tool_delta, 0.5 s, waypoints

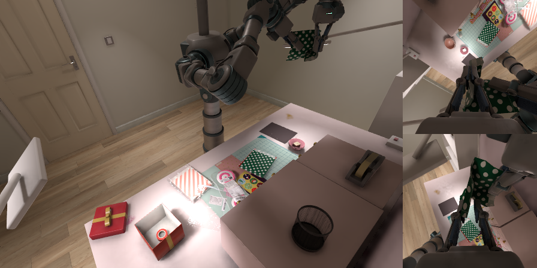R 346 225 820, 72 69 12, 23 -7 -97, 17. L 404 225 772, 0 100 0, -98 0 18, 2. Base. Camera 817, -5 60 80, 100 9 0

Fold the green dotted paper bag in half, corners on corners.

R504504508508542497500 L500500500500500488498 B500500500
